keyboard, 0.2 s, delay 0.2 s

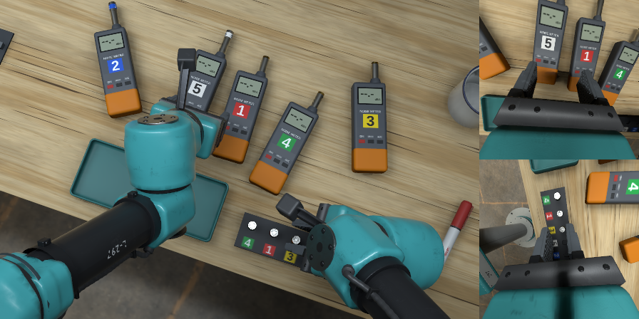R 92 827 59, -47 87 15, 31 0 95, 25. L -64 845 247, 17 86 48, 94 0 -34, 70. Camera 920, 0 98 21, 100 0 0

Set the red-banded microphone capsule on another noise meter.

L> d16 f1 s7 q1
